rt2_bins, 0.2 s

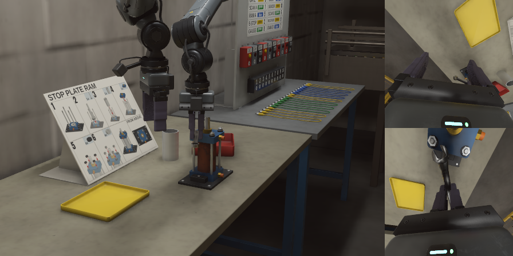R 285 110 174, 0 0 -100, -91 -41 0, 13. L 303 309 255, 0 0 -100, 72 -70 0, 94. Base. Camera -311 1336 564, 43 -86 -26, -89 -45 1

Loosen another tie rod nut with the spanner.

0 116 131 131 128 128 117 235 128 128 128 128 128 128 0 128 128 128
